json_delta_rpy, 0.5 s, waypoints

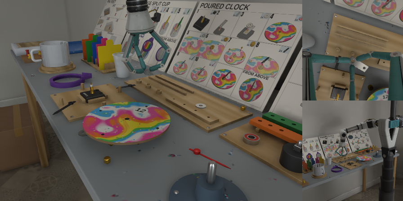R 597 99 46, 13 -1 -99, -28 -96 -3, 19, tips 0 -13 165, 17 8 167, -14 7 167. Camera 178 -519 284, 53 75 -39, 82 -58 0

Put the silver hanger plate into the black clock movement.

{"arm": {"position": {"x": -98.3, "y": 11.8, "z": 1.4}, "rotation": {"roll": -2.2, "pitch": 6.6, "yaw": 62.5}, "grip": 0.02, "thumb": {"thumb_x": 0.0, "thumb_y": 0.0, "thumb_z": -0.1}, "index": {"index_x": -4.7, "index_y": -1.1, "index_z": -2.5}, "middle": {"middle_x": 4.3, "middle_y": -0.3, "middle_z": -1.8}}}
